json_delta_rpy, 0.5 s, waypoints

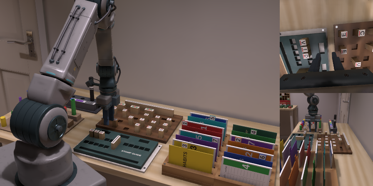R 460 233 873, 0 0 -100, 92 39 0, 31. Base. Camera -271 -719 1532, 63 66 -41, 73 -69 1

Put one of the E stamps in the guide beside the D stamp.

{"arm": {"position": {"x": 50.0, "y": 22.6, "z": -8.6}, "rotation": {"roll": 0.1, "pitch": 0.0, "yaw": -0.1}}, "base": {"forward": -0.1, "left": 0.0, "turn_left": 0.0}}
